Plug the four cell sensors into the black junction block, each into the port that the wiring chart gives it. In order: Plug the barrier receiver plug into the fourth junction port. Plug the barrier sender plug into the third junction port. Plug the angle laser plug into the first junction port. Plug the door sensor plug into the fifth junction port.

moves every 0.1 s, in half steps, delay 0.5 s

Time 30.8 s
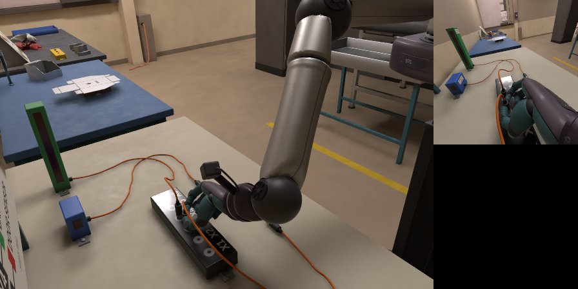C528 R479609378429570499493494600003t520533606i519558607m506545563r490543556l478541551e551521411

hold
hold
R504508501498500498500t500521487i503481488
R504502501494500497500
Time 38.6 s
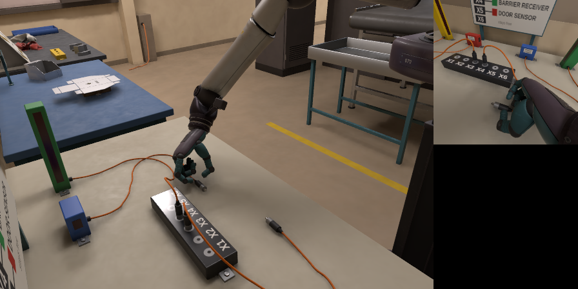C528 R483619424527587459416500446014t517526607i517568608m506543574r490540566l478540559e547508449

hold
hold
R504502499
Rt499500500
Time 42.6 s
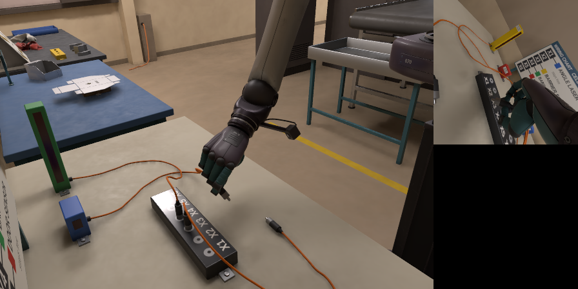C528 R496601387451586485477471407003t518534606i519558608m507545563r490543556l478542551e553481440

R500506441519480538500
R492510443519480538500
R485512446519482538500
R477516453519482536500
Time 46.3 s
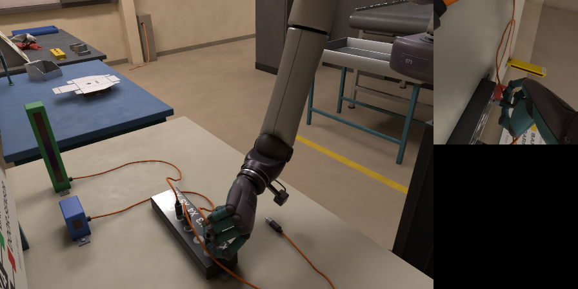C528 R489607359412543479523498403002t517534606i524558609m507545563r490543556l478542551e552499412

hold
hold
hold
R503506504506500501500
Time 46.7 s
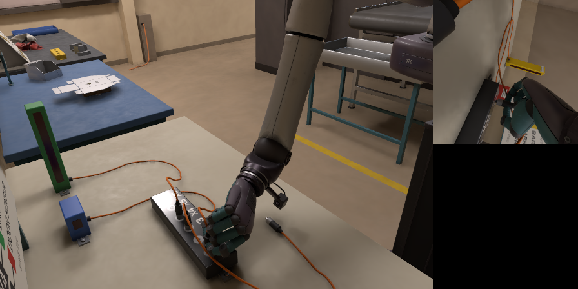C528 R489609360413543477522493403001t514535605i518558608m507545563r490543556l478542551e551502414

R503500504512500502500
R502498502514500502500
R502496502512500502500e503486496
R502494502508500501500
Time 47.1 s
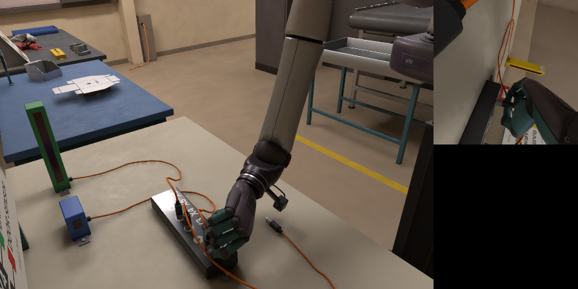C528 R489610360413543477522492403001t513536605i519558608m507545563r490543556l478542551e550503414

R502492502
hold
R500494502502500502500
hold
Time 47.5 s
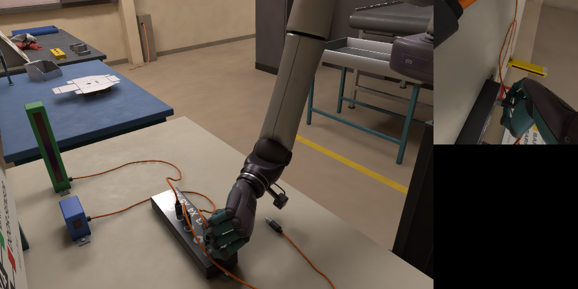C528 R489609360412543479522498403001t515535605i519558608m507545563r490543556l478542551e551501413

hold
hold
R502498502t504518490i504480487r500500501
Rt502508496i501491494m500499504r500498503l501498502
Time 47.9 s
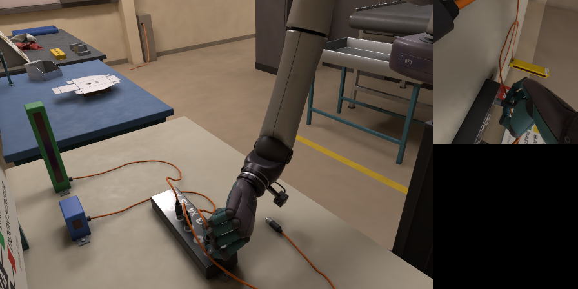C528 R489609360412544480522501403001t516535605i519558608m507545563r490543556l478542551e551500413

Rt501496500i499505498m500500507r500497508l500499504
Rt501492502i499510500m500498509r500498505l500498505
R511488505t501491502i499510499m500498505
R521478507t500493501i499507501m500499504r500500502l500500502
R532470512500502498500t500498499i500502500m500500503l501500502
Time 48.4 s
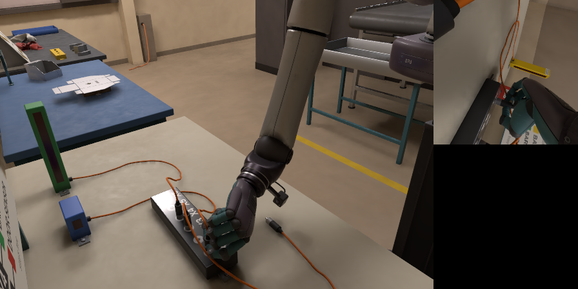C528 R489609360412543481522502403001t516535605i519558608m507545563r490543556l478542551e551500412

R538468515498506498500r500500502
R543472516497512494500t500501500i500499500r500500502l500500502
R543472516495520493500r500500502l500500502
R543476516494528487500
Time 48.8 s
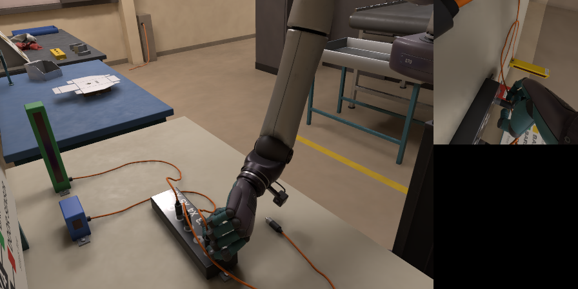C528 R489609360412543481522502403012t517528607i517566608m507543572r490541562l478539556e552499412

R545480516492536485500
R545484518492540483500
R545486520492542483500
R545490522494542483500
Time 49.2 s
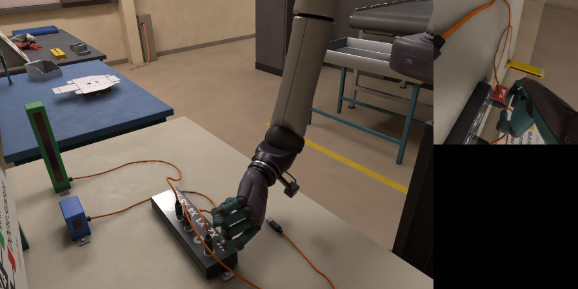C528 R496603363412545484518500402015t517526606i517568608m507543575r490540565l478539558e554491413

R543492522494542483500
R543498522492542483500
R541500523492542483500
R542504525491542481500e509490491
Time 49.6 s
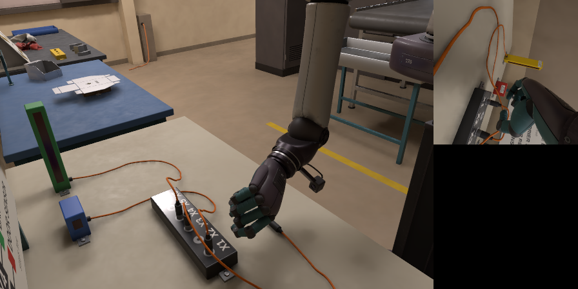C528 R504600366415552500497495400014t517526607i517568608m507543575r490540566l478539559e556485411

R542508525493542481500e507492493
R540512527493542481500
R538514527494542483500
R534518526492542483500
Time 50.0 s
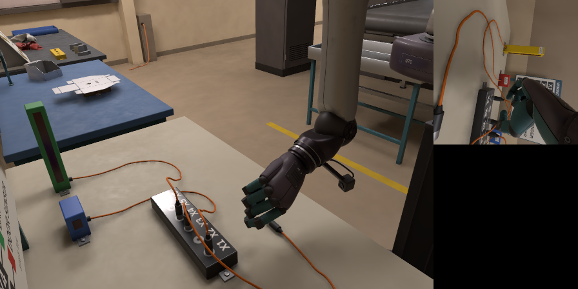C528 R511599370423561517472492404014t517526607i517568608m507543575r490540566l478539559e559481408

R530524524492542483500
R525530523492542483500
R521534523492542483500
R517538520492540483500
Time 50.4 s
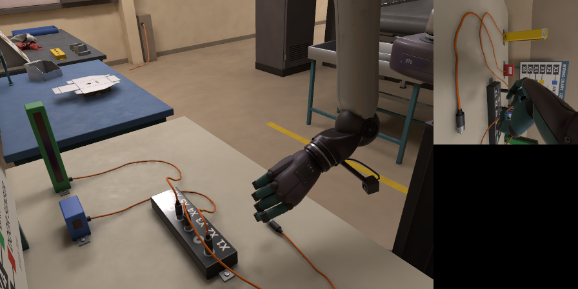C528 R519602375437571532448492415014t517526607i517568608m507543575r490540566l478539559e560480407

R511542519494536485500e484532504
R504536514494528489500
R501528510497520490500
R499514508
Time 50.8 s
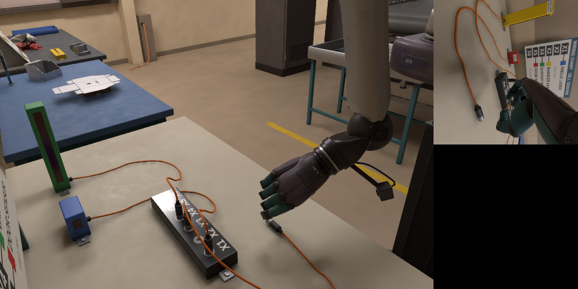C528 R524606379454578542428495431014t517526607i517568608m507543575r490540566l478539559e559482406

R501506504
hold
R500500502
hold
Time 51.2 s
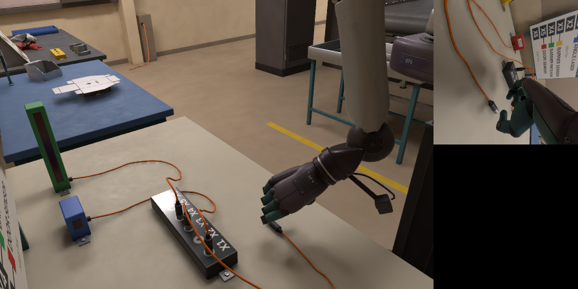C528 R526613382470583547415499447014t517526607i517568608m507543575r490540566l478539559e557487406

hold
hold
R501508504
R499518504
R497530506
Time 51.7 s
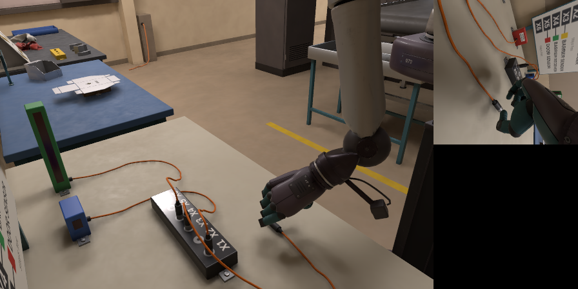C528 R526615383473584547413500450014t517526607i517568608m507543575r490540566l478539559e557488407

R497534504498500500500
R499530504
R501524504
R501516504
R501510504
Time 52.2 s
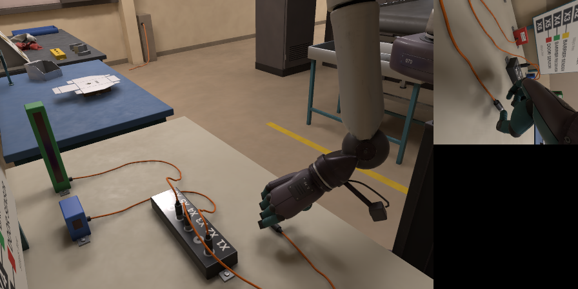C528 R526617383473584547414500450014t517526607i517568608m507543575r490540566l478539559e556489406

hold
hold
Rt500504500i500495500
hold
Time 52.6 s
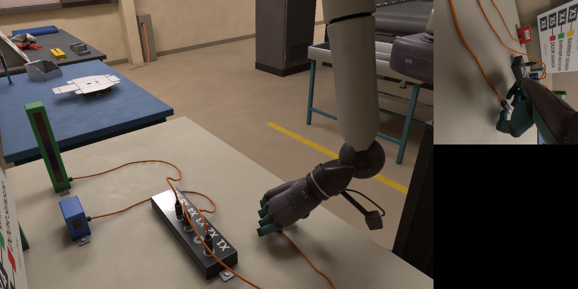C528 R526623383473584547413500450014t517526607i517568608m507543575r490540566l478539559e555495405

Rt501504500
Rt501503500i501496501
Ri501496501
Rt500502500i500496500
Rt500502500i500495500
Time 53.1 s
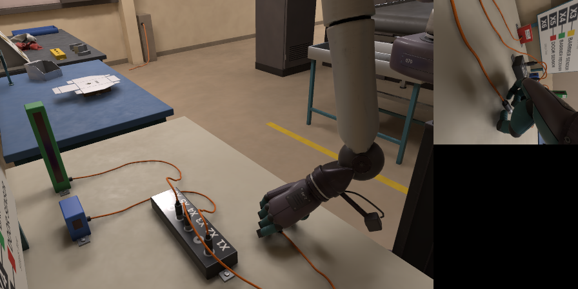C528 R525623383473584547413500450013t517527606i517567607m507543575r490540566l478539559e555495405

Rt500503500
Rt500502499i500498499m500500499
Rt502510495i502491495m500500497r500500498l501500498
Rt503518490i504484490r500500497
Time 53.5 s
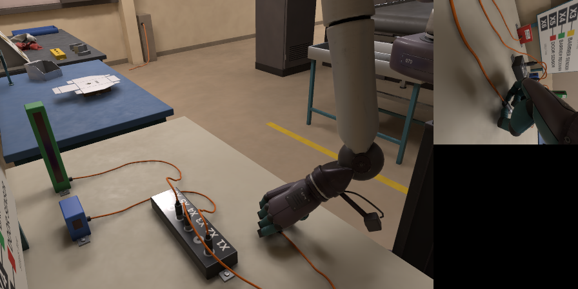C528 R525623383473584547413500450006t517531606i518562608m507543575r490540566l478539559e555495405

Rt503519488i504482488m500500497l501500497
R502500502t502520489i504480488m500500497r500500497
R501488504500502500500m500500497r500500497l501500498
R499474504496502501500t502520488m500500497l500500498
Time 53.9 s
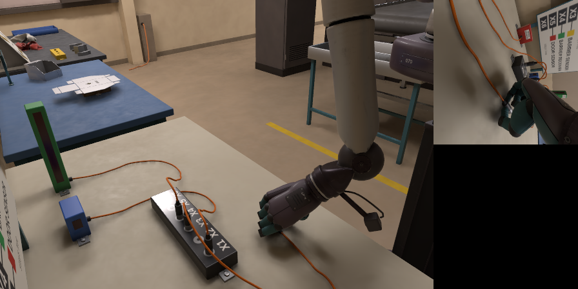C528 R525623383473584547413500450003t517533606i518559607m507543574r490540566l478539559e555495405

R495460507491508505500t502519489i503482488m500500497r500500497l500500498
R489454510485512508500t502514492i503486491m500500497l500500498e498472529
R485456512480520515500t501510495i501490494m500500497r500501497l500501498
R480458517477524521500t501508496i502491495m500500497r500501497l500501498
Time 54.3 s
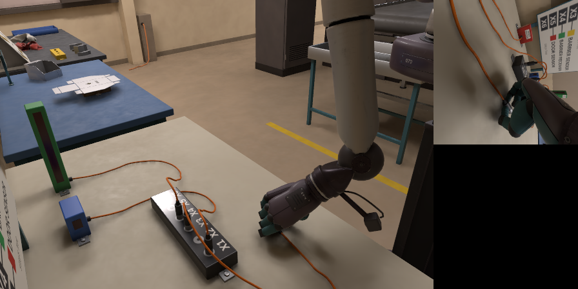C528 R525623383473584547413500450002t518534605i518559607m507543571r490540563l479539557e555495405

R476462519475528526500l500501498
R474466520475526528500m500501498r500501498
R472470520474524530500
R470472520472522530500m500501499r499501499l500501499
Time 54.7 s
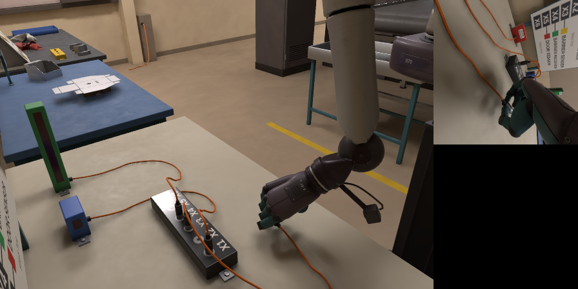C528 R525618384473586544412496453001t518534606i518558608m507543567r490540560l479539554e555491408

R469474522468518529500
R467476523465516527500
R465478525463512525500
R465480523461510525500e483522541
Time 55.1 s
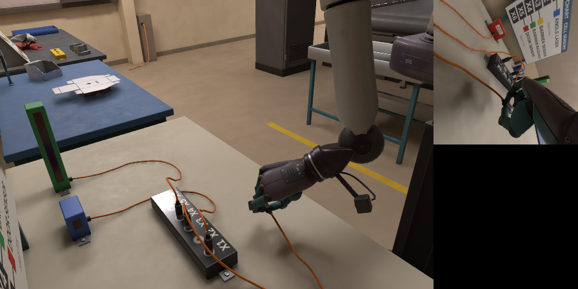C528 R520611386467587536408478469002t518534606i519558608m507544564r490541557l478541552e554489412

R463484523461508523500
R463486523458506520500
R461488521456504518500
R461488521456504516500
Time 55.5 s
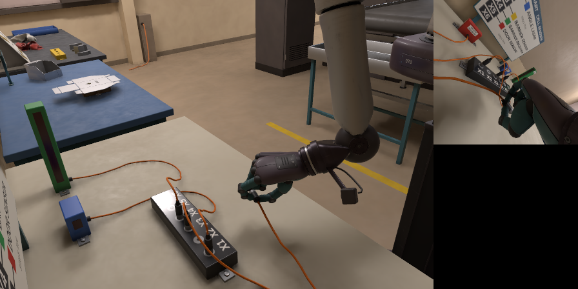C528 R514606389454586523411456488002t518534606i519558608m507545563r490542556l478542551e552492416

R461490521455502514500
R459490522455500512500
R459494522455498510500
R456496520453498508500
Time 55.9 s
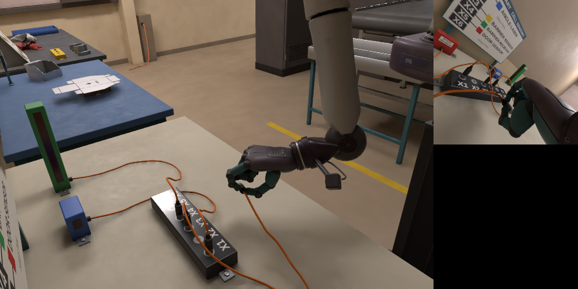C528 R507603392445583507417445502002t518534606i519558608m507545563r490542556l478542551e550494422

R456498518452498506500
R456498516454496504500
R455500514454496502500t501510495i502490493r500501500
R455500512453494498500
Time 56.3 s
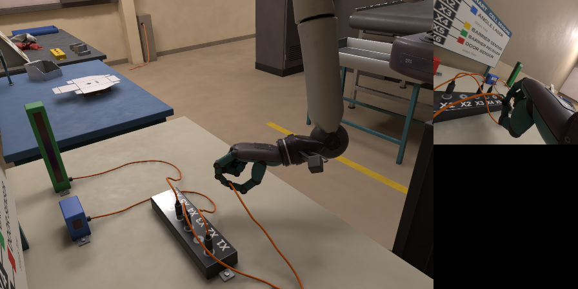C528 R499601395437576484422441521002t518534606i519558608m507545563r490542556l478542551e548499434

R455504510453494494500
R453502508454494490500t502512494i502488492
R454506504458496486500t502514493i502486491
R454506500459496479500t502516492i501484489
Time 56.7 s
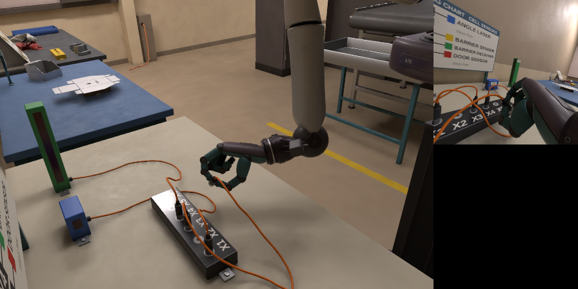C528 R491601397435567463424446535002t518534606i519558608m507545563r490542556l478542551e547503443

R455508496462498475500t503517491i500482488
R457508494466500470500t504519489i503480486
R460510487470502470500
R462512485474506473500
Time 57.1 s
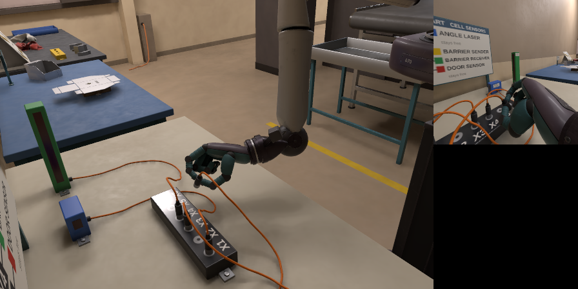C528 R483601398439556444421460546002t518535605i522558607m507545563r490543556l478542551e547507451

R472512484479508481500t502521487
R480508487485506490500
R491504491491504495500t502520489i504481488m500501500
R496502497496502499500t502515492i503485491m500501499r500501499
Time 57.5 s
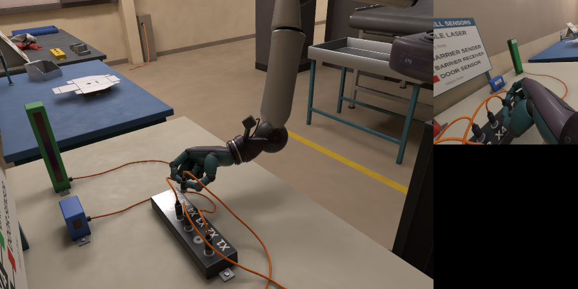C528 R475603396448551431416484552002t518534606i519558607m507545563r490543556l478542551e548508456

Rt501511495i502488494l500501499
Rt501510495i502489494
hold
Ri502489494l501499501
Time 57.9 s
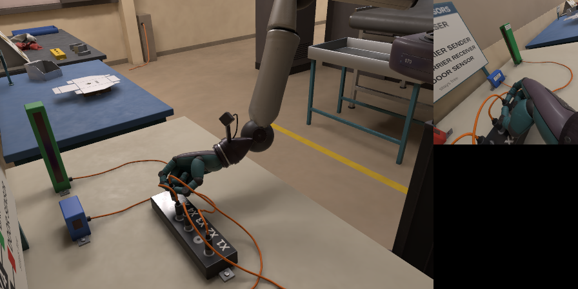C528 R470605394450548427417499556002t518535606i518558608m507545563r490543556l478542551e548510456

hold
hold
hold
hold
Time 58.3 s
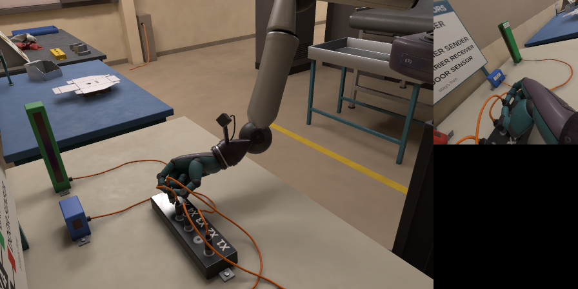C528 R469605393450547427418501557002t517534606i518558608m507546562r490544555l478543550e548511456

R502500498495500509500
R500502498492500515500
R500508498492500515500
R500508500
R502510500
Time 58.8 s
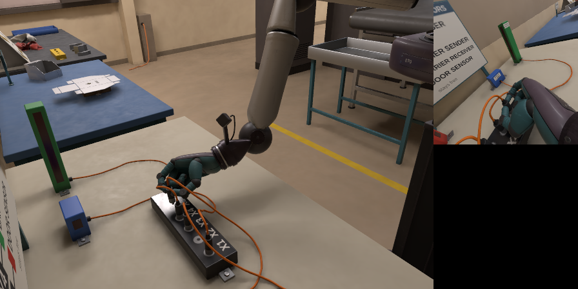C528 R469605393450547427418501557002t517534606i518558608m507546562r490544555l478542551e548511456

R502508500502500500500
R502506500511500492500
R502504500522502485500
R504504499532502480500
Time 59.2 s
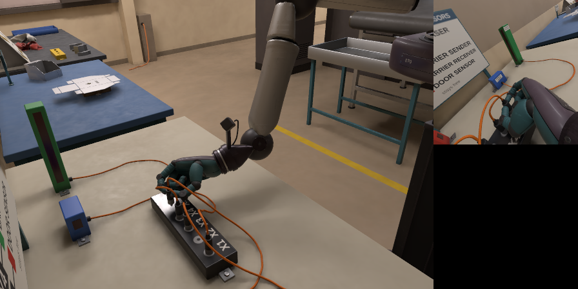C528 R469606393447540425418497557002t517534606i518558608m507546562r490544555l478542551e548517457

R504504501535502477500
R504504501535502477500
R504506501534502479500t501513494i503487493m500500501
R506508499524502487500t501515492i503485491e500472456
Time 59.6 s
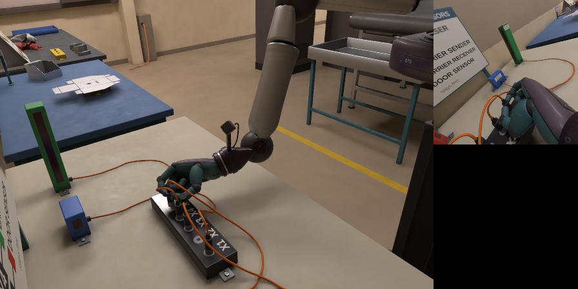C528 R469608393448546428418496557003t518534606i518558608m507546562r490544555l478542551e548515455

R506510501t501517490i503483489e499494476
R503512504506500501500t501519489i500482488
R504518503t502521487i503480486
R508520501502500502500t502522486i505479485
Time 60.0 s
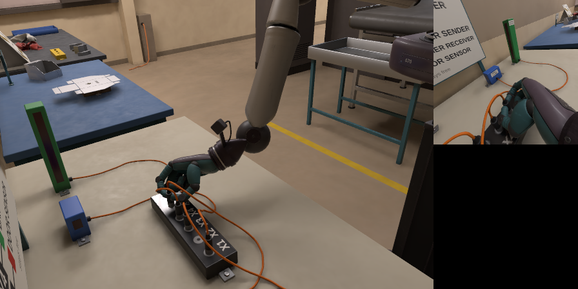C528 R469609393455565440418495557003t519534606i519558608m507546562r490544555l478542551e547504445

R508522501502500502500
R508520499t500522487
R508520499
Rt499520489
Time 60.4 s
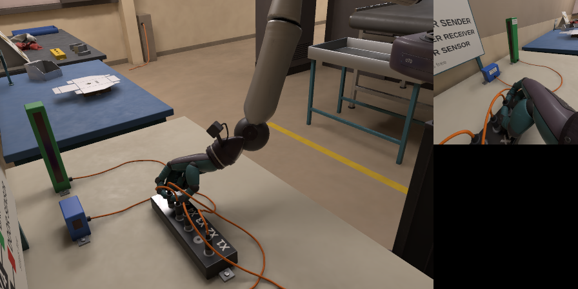C528 R469610393455570444418493557003t520534606i518558608m507546563r490544555l478542551e547503442

hold
hold
hold
R506506499497500494500
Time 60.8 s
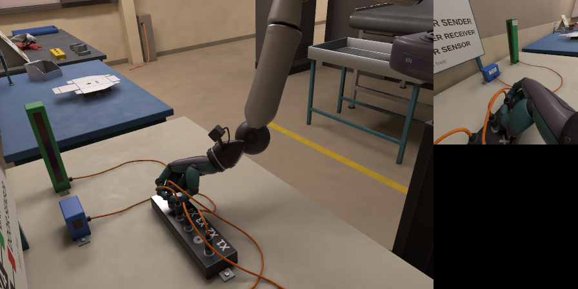C528 R469611393454570445418490557001t522536604i518558608m507546563r490544555l478542551e547505442

R506502499495500493500
R504498497495500493500
R504496497495500495500
R504494497
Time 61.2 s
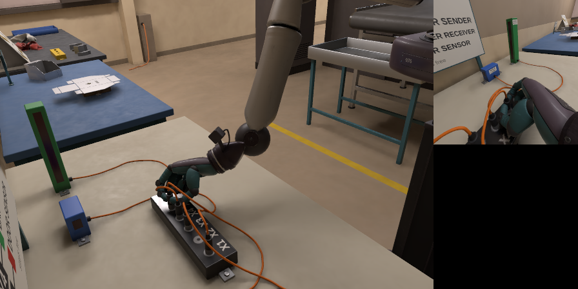C528 R469611393454570445418491557001t522536604i518558608m507546563r490544555l478542551e547505442

R502494500497500496500
hold
hold
hold
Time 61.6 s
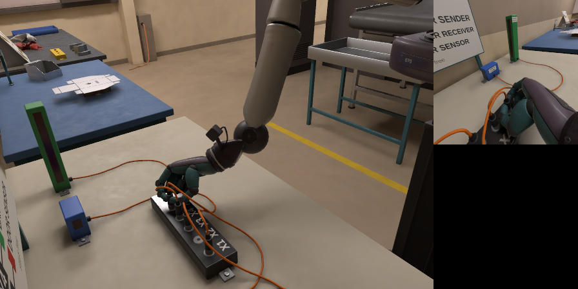C528 R469611393456570444418495557001t521536605i518559608m507546563r490544555l478542551e547504442

R504498499r500500501
Rt499513494i503486490m500499502r500498502l500499501
Rt497499500i500501497m500499506r500499503l501499503
Rt497488502i499512499m500499509r500498508l501498507
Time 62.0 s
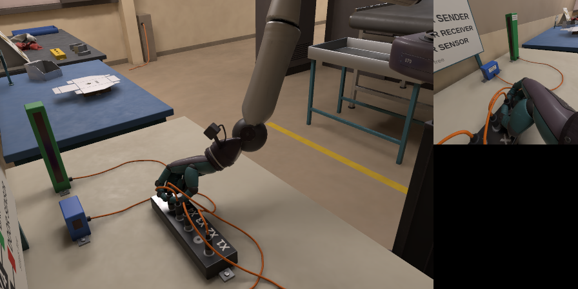C528 R469611393458571443418496557001t520536605i518559609m507546563r490544555l478542551e547503442

R505486507t497485501i498514499m499500507r500499505l500499505
R512472517t498486501i498513500m499500505l500499503
R522454527t499494500i499505500m500499503r500500502l500500502
R531442534
R536434540r500500502
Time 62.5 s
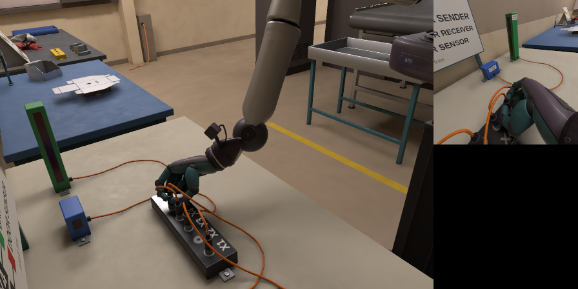C528 R469611393458570443418497557005t518533606i518562607m507544568r490542559l479540554e547503442

R538432539i500499500r500500502l501500501
R540432539
R539430537r500499501l500500501
R539428535
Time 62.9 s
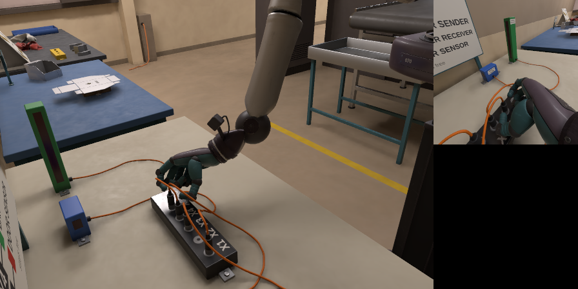C528 R471606396457570443418496557023t516521607i517574607m506544574r490541563l478539558e548499444

R537430533
R530436526
R523446521
R516458512
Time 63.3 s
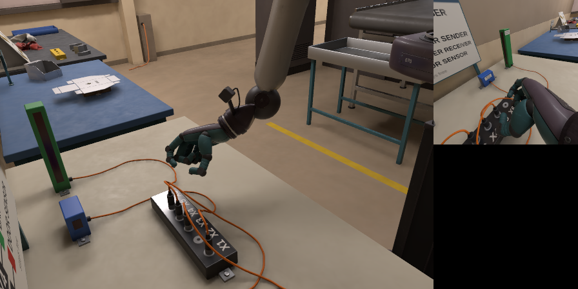C528 R478593403457570443418496557022t516521607i517573607m506543574r490541566l479539559e553484452

R509470507
R504482503
R502490502
hold
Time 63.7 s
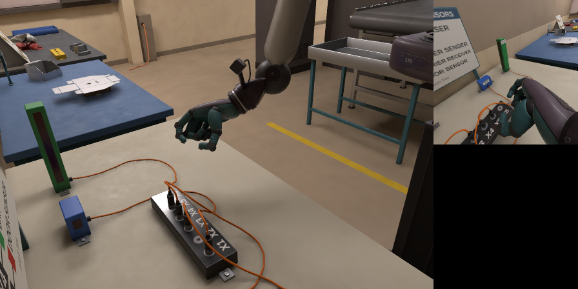C528 R483583408457570443418496557022t516521607i517573607m506543574r490540566l478539560e557475455

hold
R502498500
hold
hold
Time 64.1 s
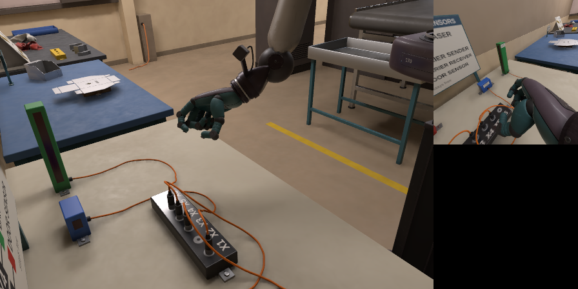C528 R485578409458570443418497557022t516521607i517573607m506543574r490540566l478539560e561469456

hold
hold
R504498499
hold
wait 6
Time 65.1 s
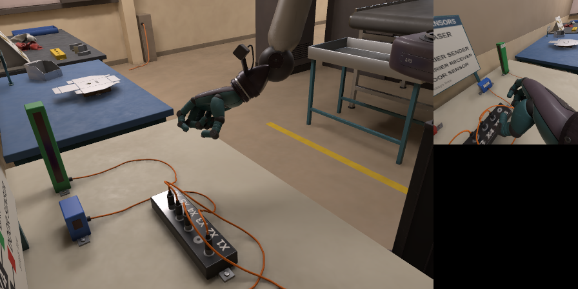C528 R485578409458570443418497557022t516521607i517573607m506543574r490540566l478539560e561469456

hold
hold
hold
hold
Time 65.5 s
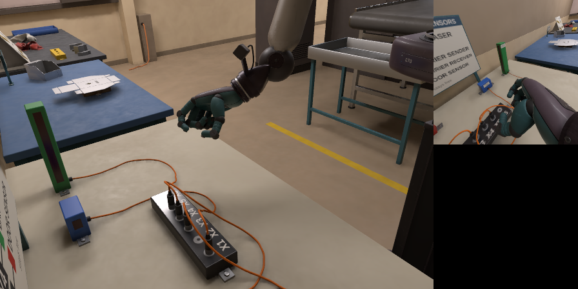C528 R485578409458570443418497557022t516521607i517573607m506543574r490540566l478539560e561469456

hold
hold
hold
hold
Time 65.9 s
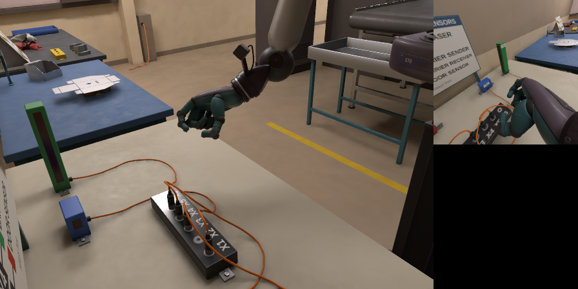C528 R485578409458570443418497557022t516521607i517573607m506543574r490540566l478539560e561469456

done
